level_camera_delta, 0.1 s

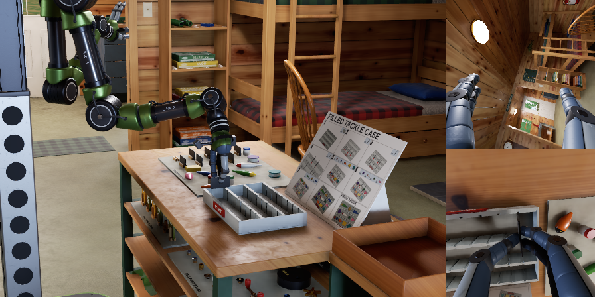R -2 635 1998, -2 100 5, -36 -5 93, 0, tips 0 -8 144, 12 6 146, -12 6 147. L -421 239 2962, 35 -29 89, 10 96 27, 126, tips 0 75 145, 12 -74 147, -12 -74 147. Base. Camera 718, 0 26 97, 100 -1 0

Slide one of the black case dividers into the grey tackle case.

R496503499505501502500t500518491i500484492m500483492 L500500500500500500500i500500500m500500500 B500500500
